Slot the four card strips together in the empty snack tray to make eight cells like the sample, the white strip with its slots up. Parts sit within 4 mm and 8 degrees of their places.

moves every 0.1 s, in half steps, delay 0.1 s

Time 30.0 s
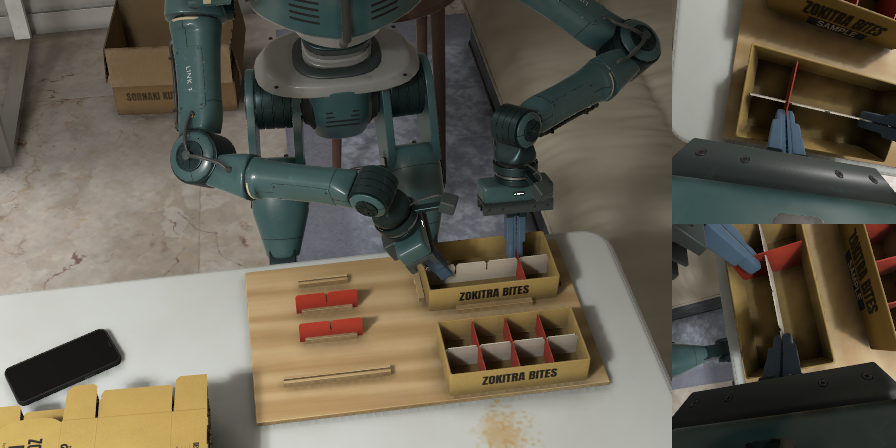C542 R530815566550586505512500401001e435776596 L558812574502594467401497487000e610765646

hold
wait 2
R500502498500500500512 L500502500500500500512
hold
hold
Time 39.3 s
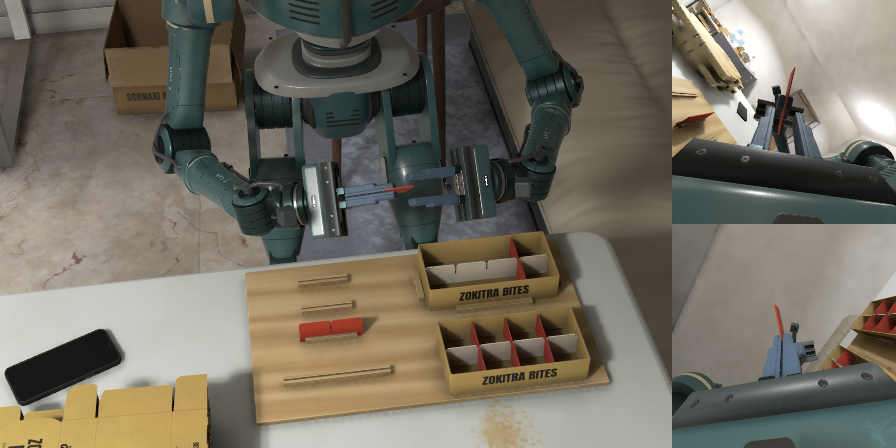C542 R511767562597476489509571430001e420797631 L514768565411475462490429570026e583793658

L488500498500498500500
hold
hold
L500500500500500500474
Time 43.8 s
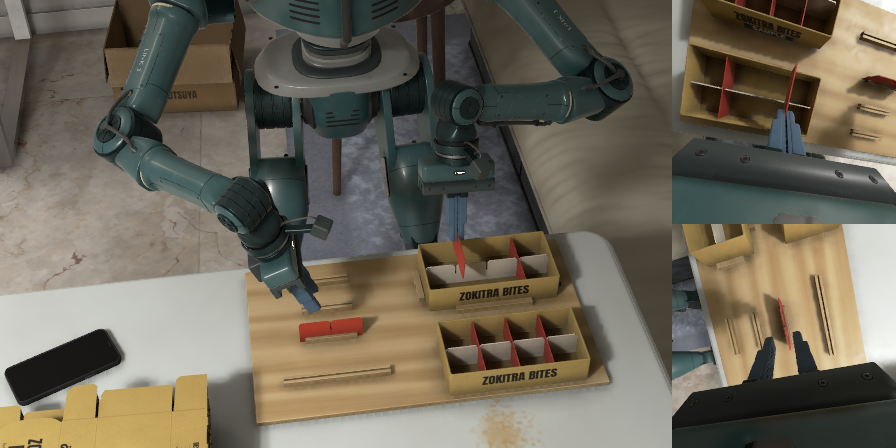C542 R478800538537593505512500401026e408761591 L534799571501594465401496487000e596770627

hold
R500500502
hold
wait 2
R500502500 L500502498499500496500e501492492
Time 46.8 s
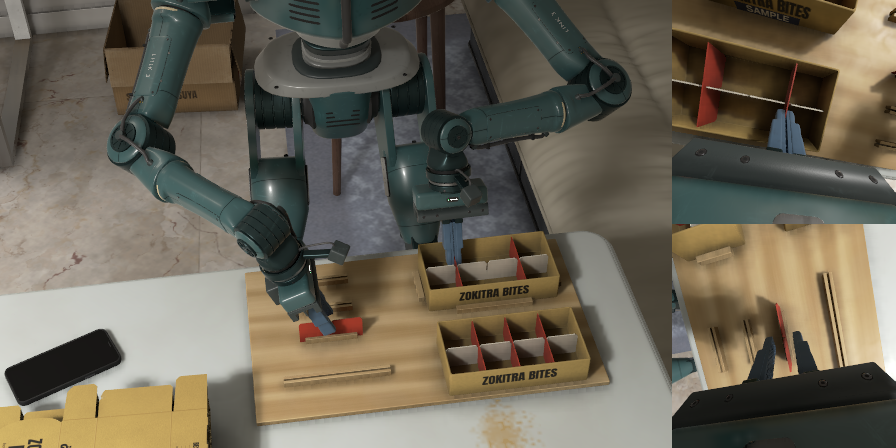C542 R483813539536593505512500401026e413766592 L534812570505593464401501488000e596771627

R504508499 L500508500
R504508499 L500510500
R504508499 L500512500
R504508499
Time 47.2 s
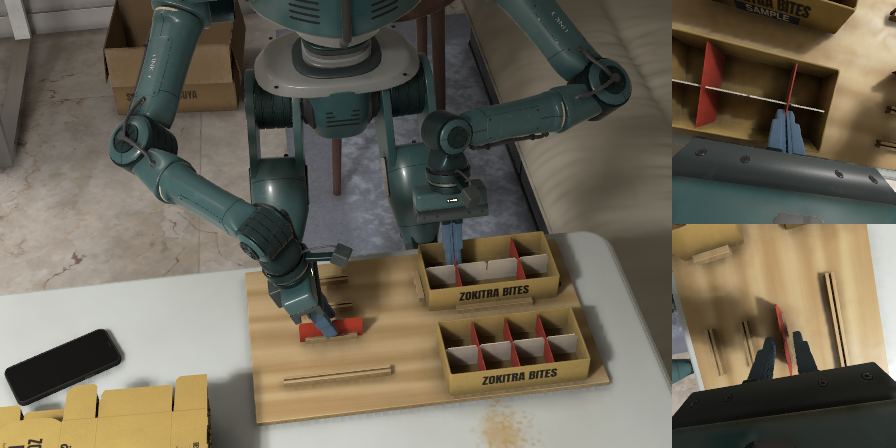C542 R484815539536593505512500401026e414766592 L534812570505593464401501488000e595771627

R502504500
hold
hold
R500500500500500500487 L500508500502500500512
R500500498500500500474 L500502500502500500516
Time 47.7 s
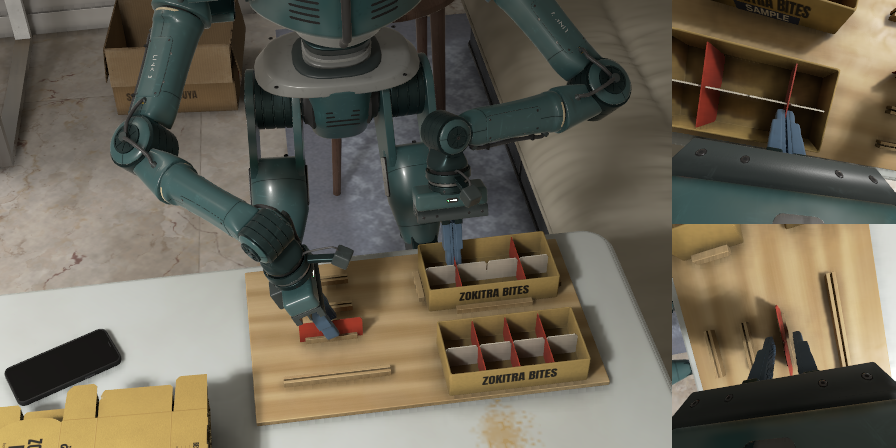C542 R484815539536593505512500401025e414767592 L534812570506593464401501488000e595771627

hold
R500500500
hold
hold
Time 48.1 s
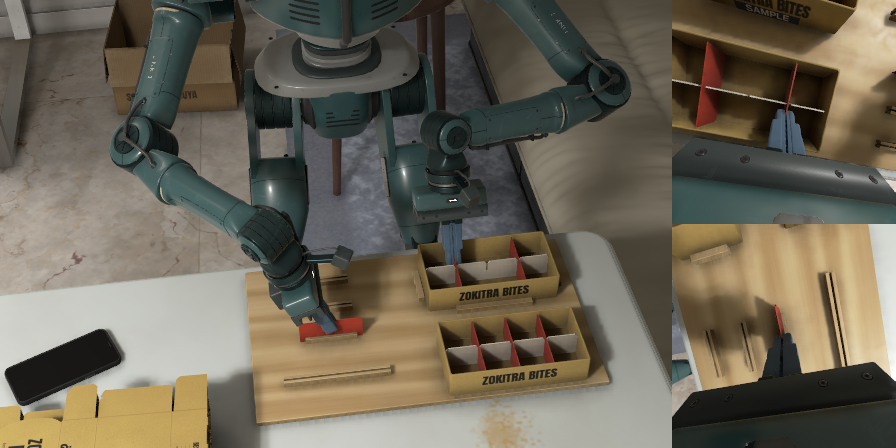C542 R484815539537593505512500401001e414767592 L534812570506593465401502488002e595771627

hold
R500498500 L500496500
R500484500 L500482500
R500466500502500500500 L500464498
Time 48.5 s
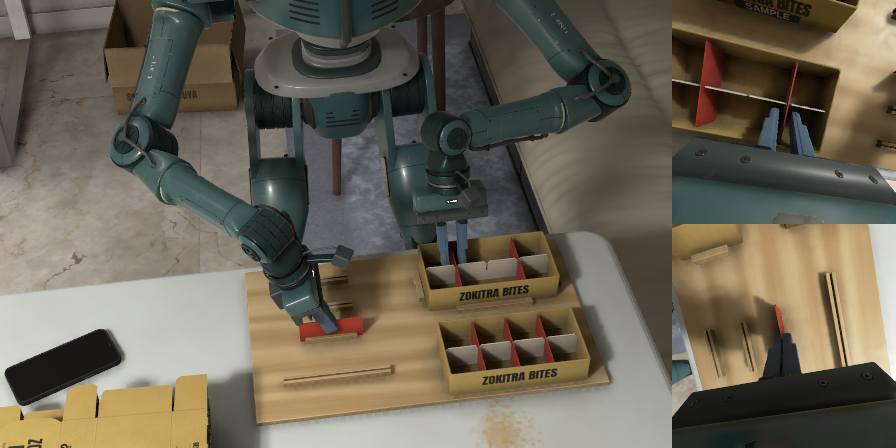C542 R484815539536593505512500401001e413766592 L534812571506594465401501488016e595770627

R507450505505504493500 L499444496495502507500
R512442510510508484500 L495436495492506513510
R519446515514510476500 L495444493489510522500
R521456519518512471500 L493460491486514528500
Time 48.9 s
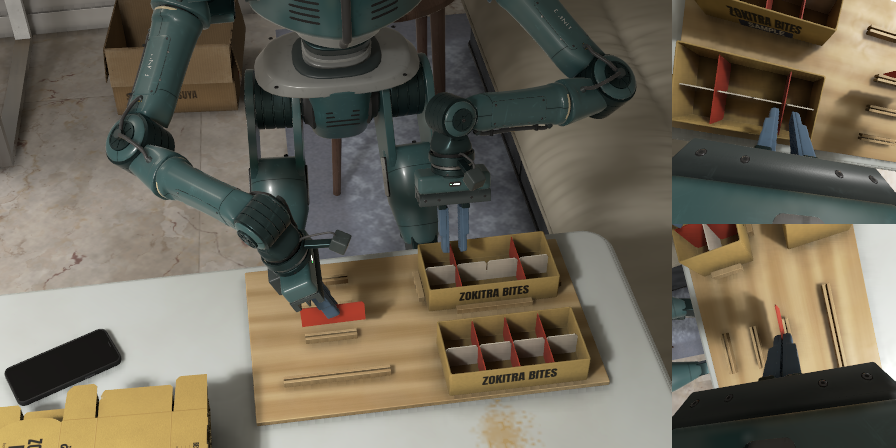C542 R486804541544590508509504400001e411765592 L533800570498592461401494491022e599767627

R523466521518514471500 L493472491482514531500
R523466521518514469500 L491474491482514531500
R523468521518512469500e495528523 L491478493482514531500
R521470519518512469500 L493480493482514531500
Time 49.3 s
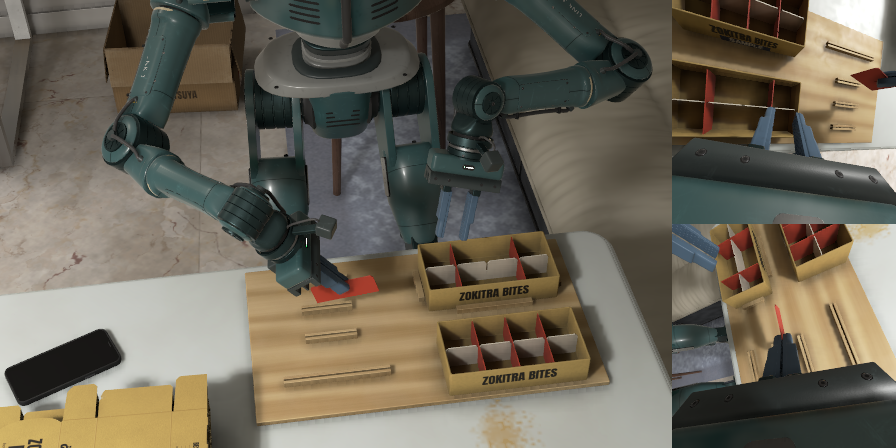C542 R491797545563577513501516401001e409769596 L531794568475584452404473503026e607764637

R523470519518514469500 L493480493482514531500
R521472517518514471500 L491480493482514531500
R521472517518514469500 L491482493482514531500
R521470519518514469500 L493482493483514533500
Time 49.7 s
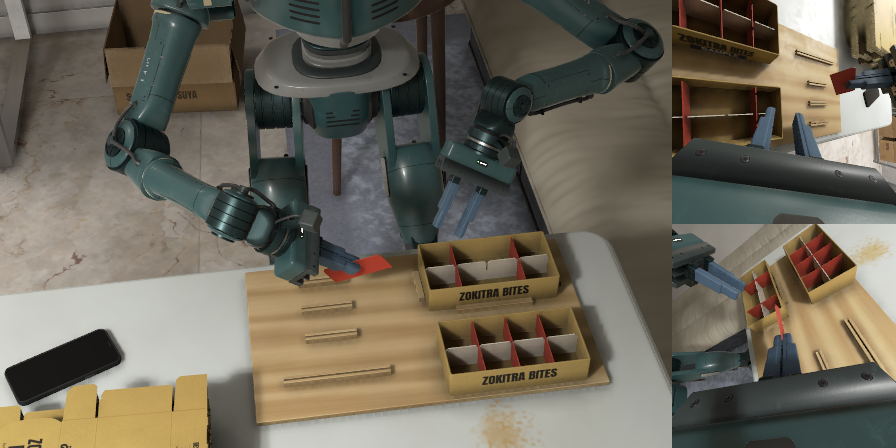C542 R496790549579559514496528404001e409775601 L530790567452570447413453517026e612762647

R521470519518512469500 L493482495485514533500
R521472517518512469500 L493480495484514531500
R521472515519514469500 L495480495482514531500
R519472515518514471500 L495482495482514531500
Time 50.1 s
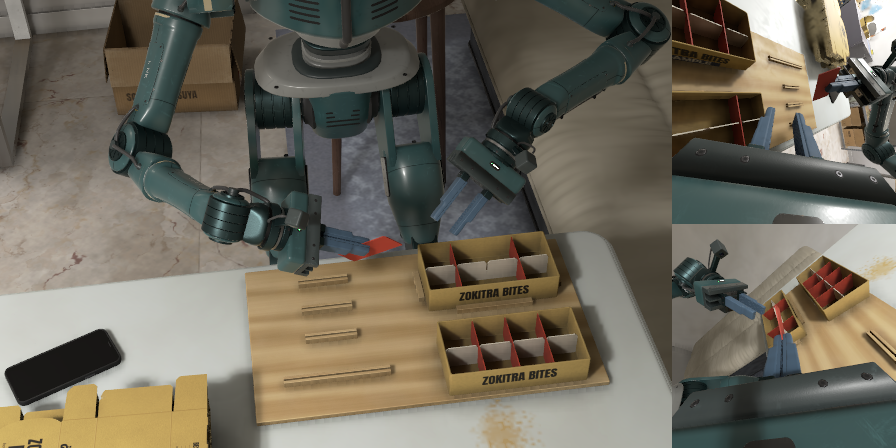C542 R500784552592538512495541409001e409781607 L528786566432550446428438532026e615759652

R519472515518512469500 L495482495482514531500
R519472515518512469500 L495482495482514531500
R517472516518514469500 L495480497482514531500
R517470516518514469500 L496478499482514531500
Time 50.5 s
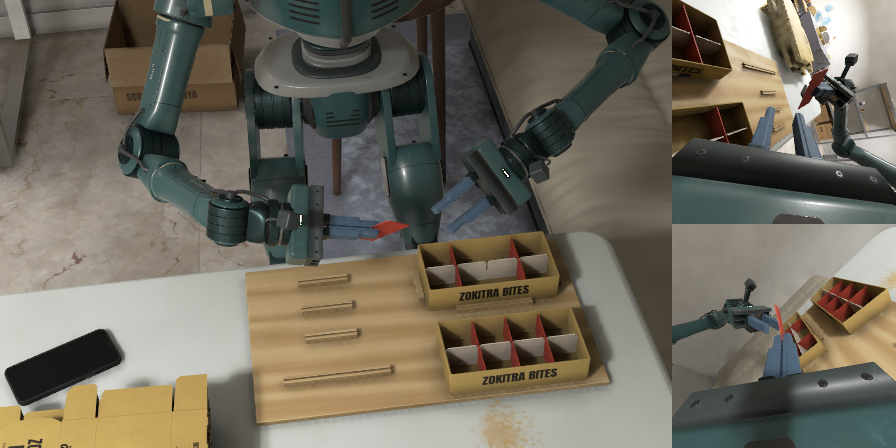C542 R504778556599516506497553416001e411788615 L528782564419527449447429546026e613765656

R516470514518514469500 L496478499481514533500
R516472514518514469500 L495478497481514533500
R516474514518512471500 L498480498482514531500
R514474514516512471500 L498478498484514529500
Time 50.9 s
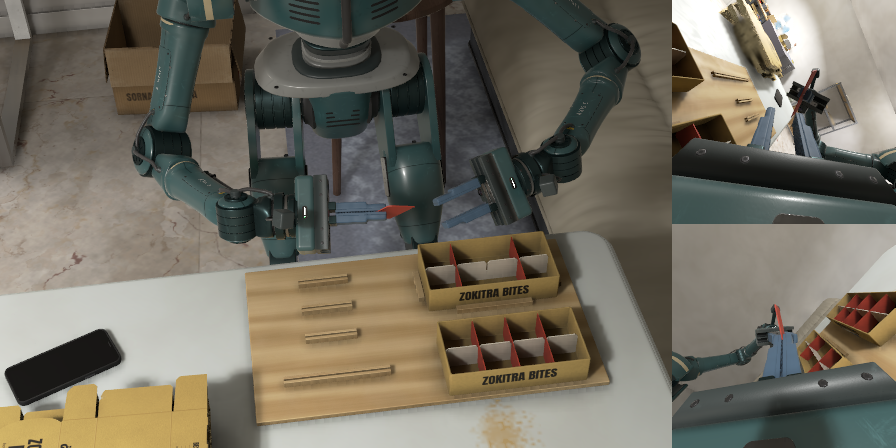C542 R508772559600493496501564423001e416794624 L527778564410501456470426560026e602779659

R512476510514512476500 L500482498486512526500
R507482509513510480500 L500486498487510522500
R505486505508506485500 L498492500490506516500
R505492503504504489500 L498494500495504509500
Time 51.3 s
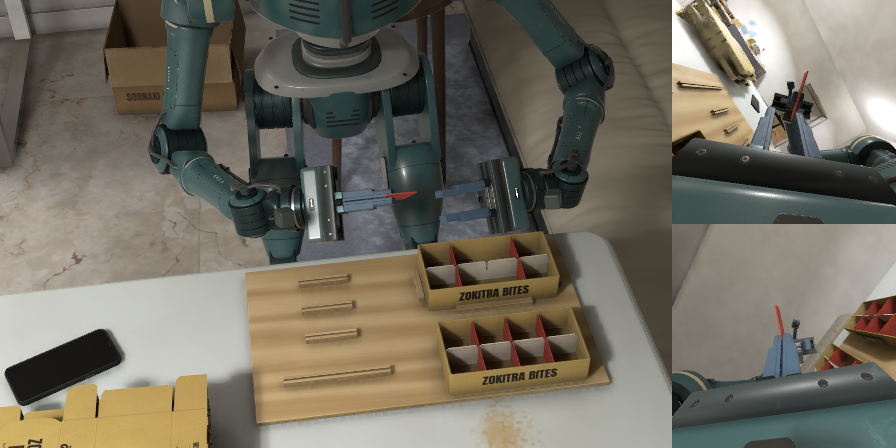C542 R510768561597478487507570429001e420797631 L527774564409481464488428569026e594786657

R502496502 L500496500499502504500
L500498500
R500500502500500500500
hold
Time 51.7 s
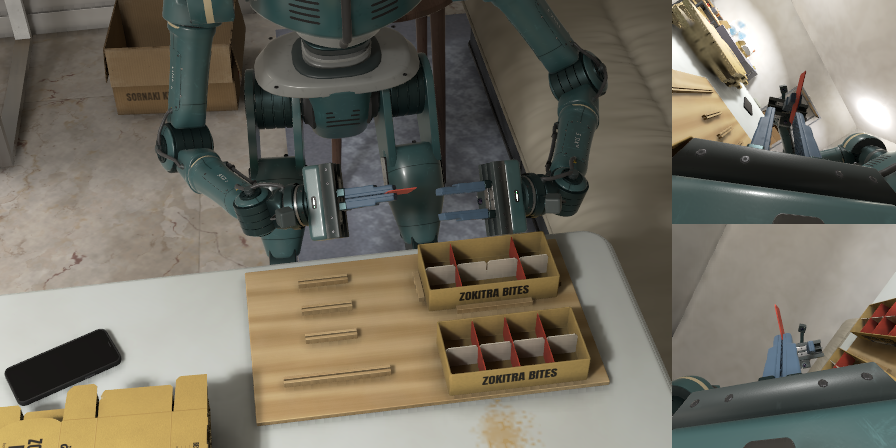C542 R511767561596475486508571430001e421798633 L527774564409477465491429570026e593786657

R500500500
hold
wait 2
L490492503
L481484505500498500500
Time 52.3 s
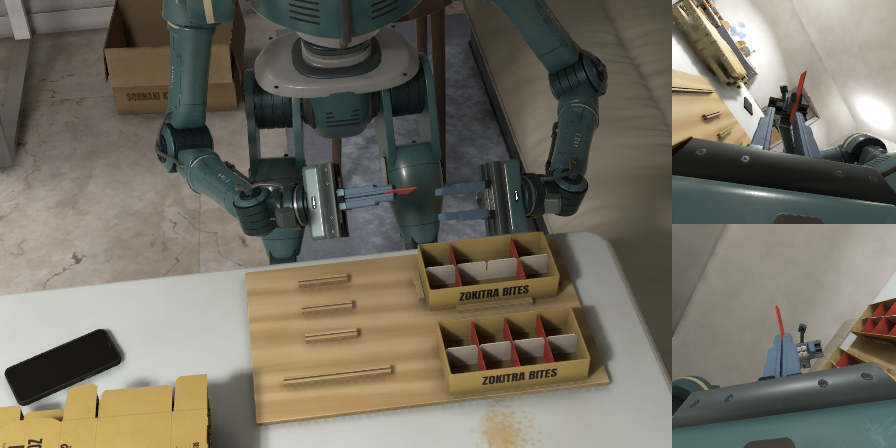C542 R511767561596475486508571430001e421798632 L526773564409477465491429570026e593786657

L465474509498496500500
L455472509498496500500
L450480504
L455490497500498500500
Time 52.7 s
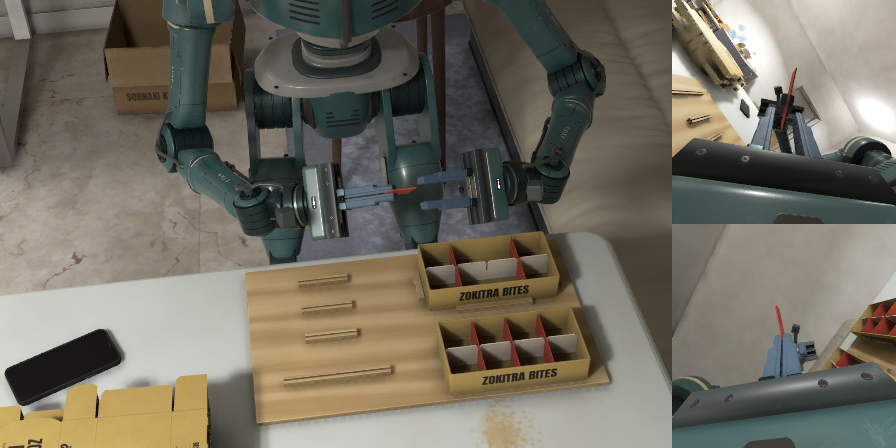C542 R511767561596475486508571430001e421798632 L518768566410477464490429570026e592787657

L463498496
L475498496
L488500498
hold
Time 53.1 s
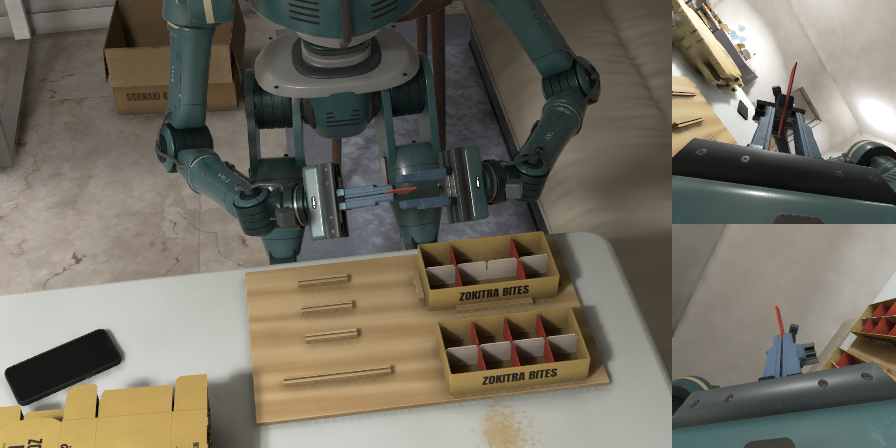C542 R511767561596475486508571430001e421798632 L512768565410477463489429570026e590788655

hold
L502500500500500500474
hold
hold
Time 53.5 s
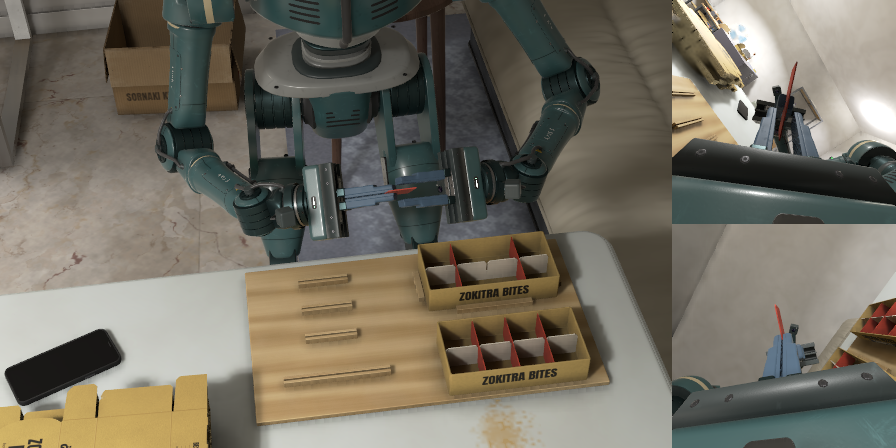C542 R511767561596475486508571430001e421798632 L512768565410477463489429570013e590788655

L500500500
hold
hold
hold
hold
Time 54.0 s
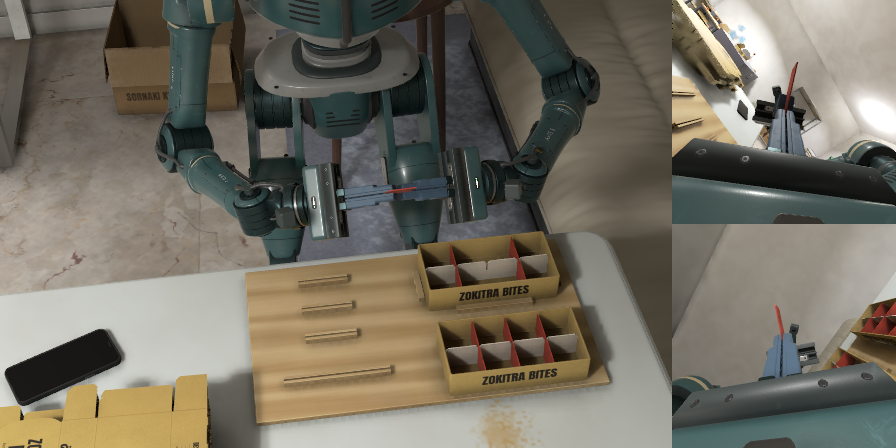C542 R511767561596474486509571430001e421798632 L512768565410477463489429570000e590788655

R502500500500500500513
Re507502503
hold
hold
R490500500 L508498501
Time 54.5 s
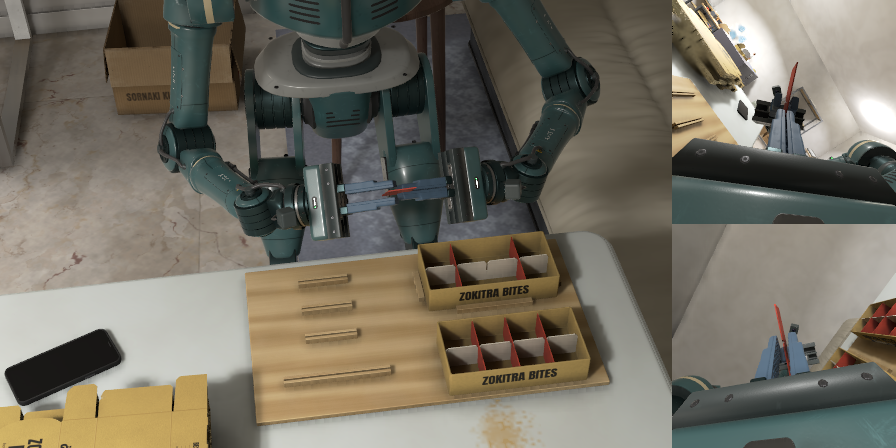C542 R511767561596474486509571430014e422798633 L512768565410477463489429570000e590788655

R473500496 L523496503
R455500495499498504500 L531498505503498493500
R443502497494496513500 L531506503510494484500
R441504499489492520500 L527514502514490476500
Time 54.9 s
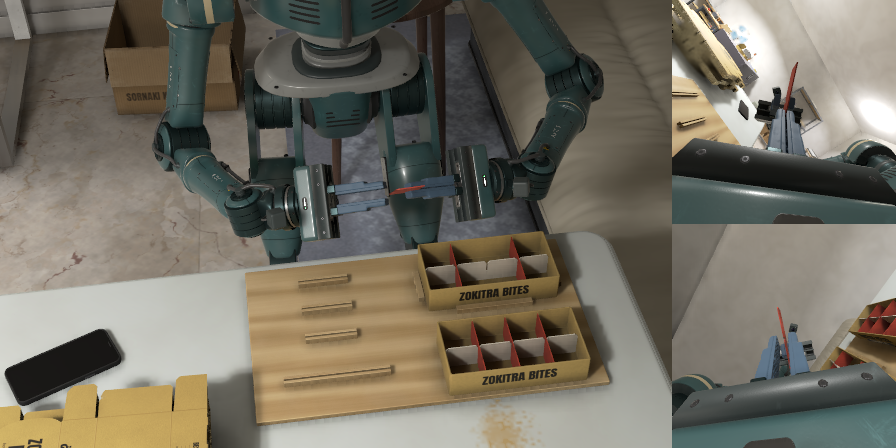C542 R504767561596477487508571430014e416797632 L517768565410481462486429569000e596784657

R454506501484488527500 L523520503516488471500
R464506503482484531500 L521522503518486469500
R470508505483484533500 L521522503518486471500
R474508504482486531540 L521520503518488471500
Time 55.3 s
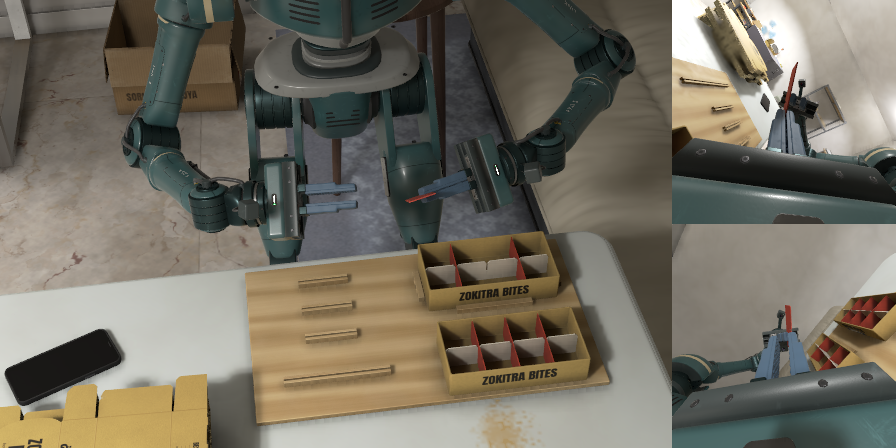C542 R495768561600495497501564423014e404790625 L521772566412504452465426558000e609771657

R476508504482486531540 L519522503518488471500
R475508506483486533540 L519522503518488469500
R475508506483486533537 L519522505518488471500
R476508504482486531500 L521520505518488471500e523432480
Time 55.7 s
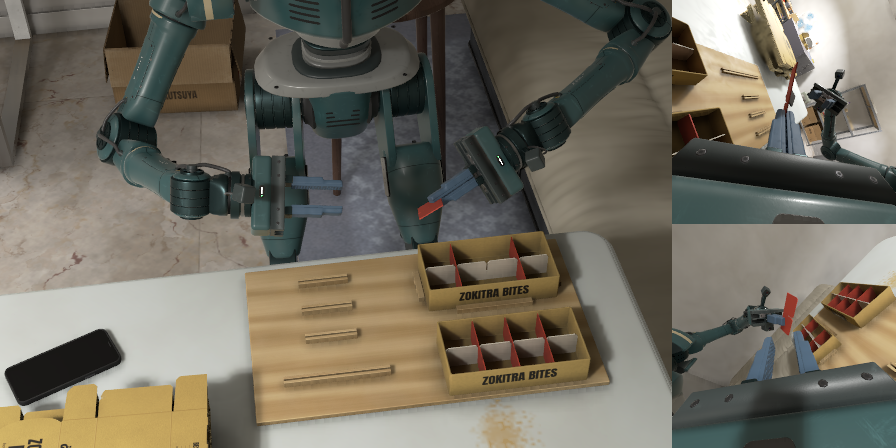C542 R489770562598519506495553415037e397782618 L525776566420529447445430545000e618752652

R476508504482484531500e485468468 L521522507520486471500e512460486
R476508504482486531500 L521522505520486471500e502486490
R476508504483486533500 L521522505520486471500e498498488
R476508502483486533500 L521520503518486471500
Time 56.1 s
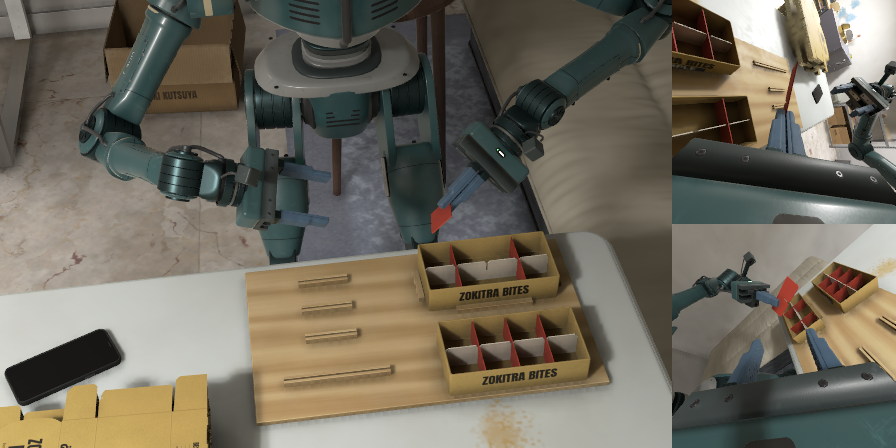C542 R484772563590541512494541409060e393776612 L529781568434551445427438530000e620747650

R474508502483484533500 L523522503518486469500
R474506502482486531500 L521522505518488469500
R474506502482486531500 L521522507518488469500
R474506502483486533500 L522522509518488471500
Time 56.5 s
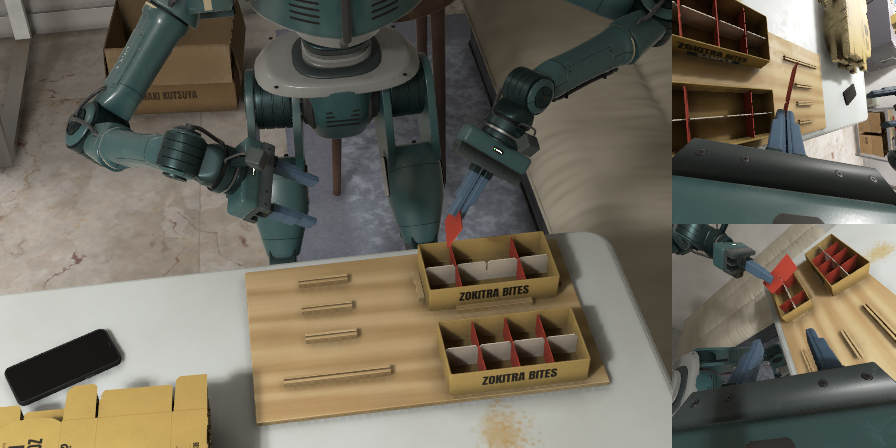C542 R478773563577563515496528404060e391768606 L534785569453571447413453515000e618748645

R474506500483486533500 L524524509518486471500
R474506500482486531500 L524524509518486471500
R474506500482486531500 L524526509518488471500
R472504500482486531500 L526528508518488471500
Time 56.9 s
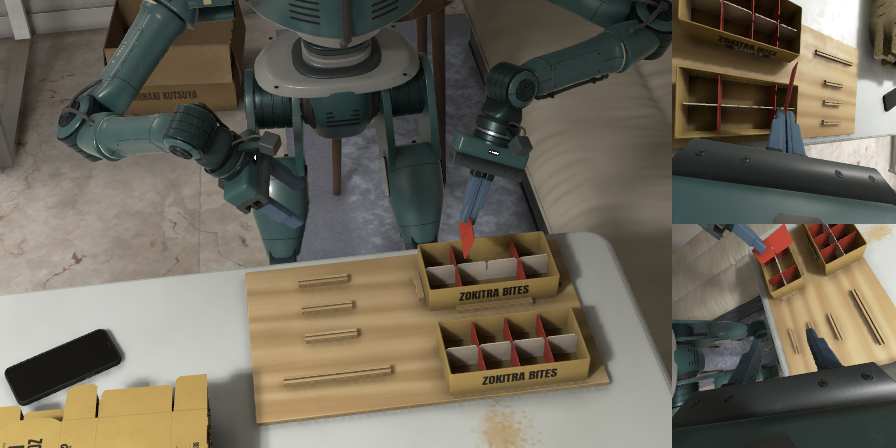C542 R474774563561578513500517401060e391763602 L538790570471583452405469503000e615750640

R471504498482486531500 L528532508518488469500
R473504498484486529500 L524532509516488473500
R480502499486488526500 L520528509513490478500
R484500500491492520500e498476488 L517520505509492482500
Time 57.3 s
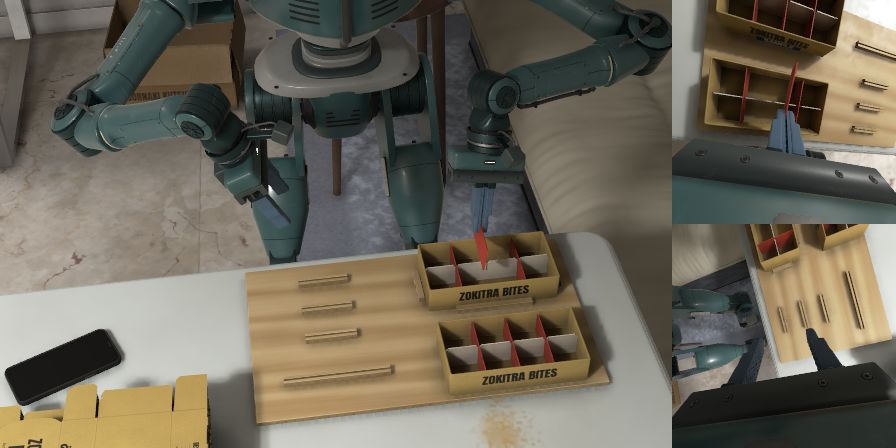C542 R468775563541591508507506400060e391758599 L543796572493592461401489492000e611752632

R490500500494494513500e493474491 L511514504508496489500
R494500499 L507510503505498493500
R498500500498498502500
L500500500
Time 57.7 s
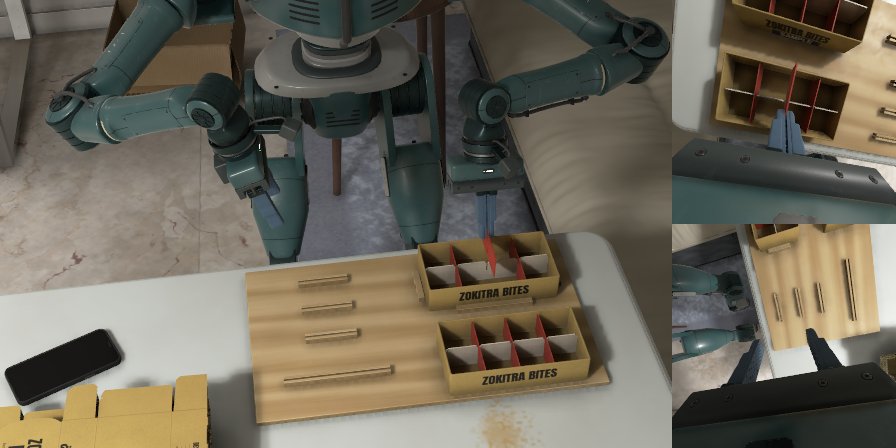C542 R465775563531595505512501401060e391753597 L546799573504594467401499487000e609754629

hold
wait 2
L500502500
L498504498500500498500
L498506498
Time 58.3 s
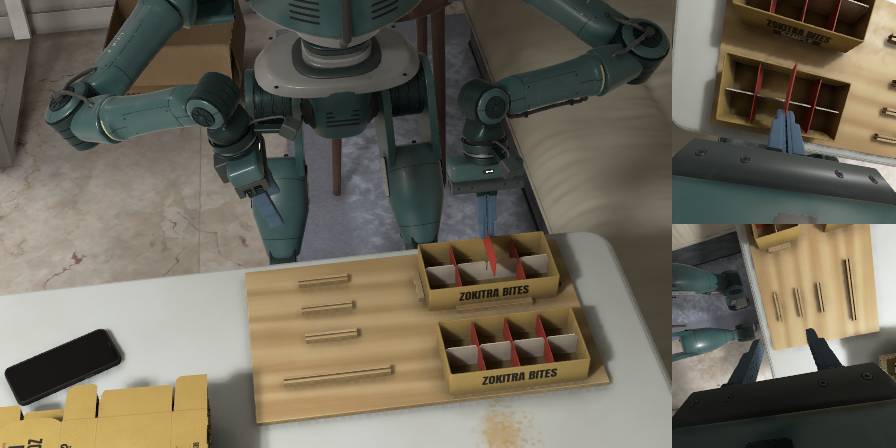C542 R465775563530595505512501401060e391753597 L546800573504594467401499487000e608754629

L500508498e499496496
L500512500
L500512500
L500512500
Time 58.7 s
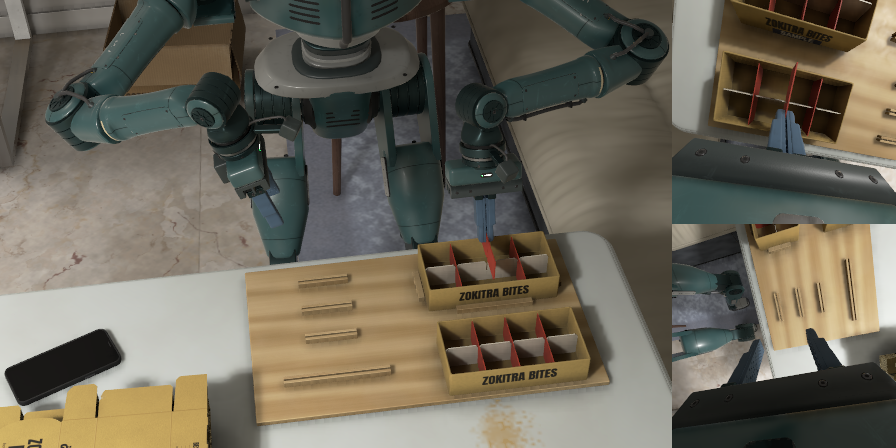C542 R465775563530595505512501401060e391753597 L546801572504594467401500487000e608754629

L500510498
L500510500
L500512500
L500512500
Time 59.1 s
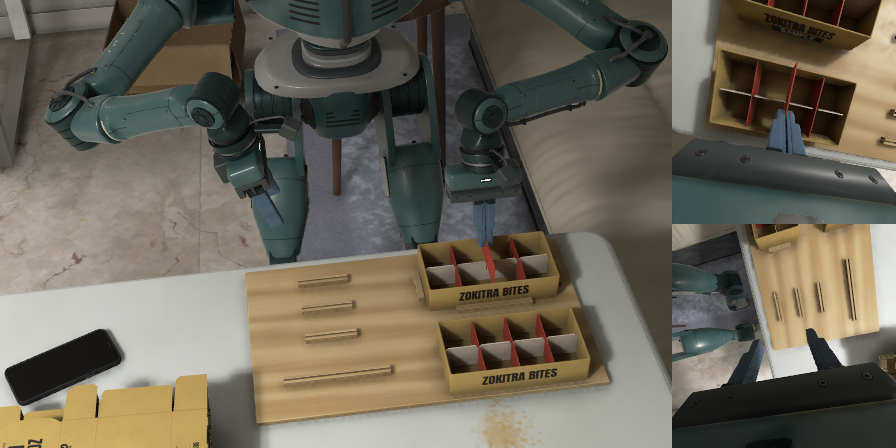C542 R465775563530595505512501401060e391753597 L546804572504594467401500488000e608755629

L500512500
L500512500
L500514500
L500514500
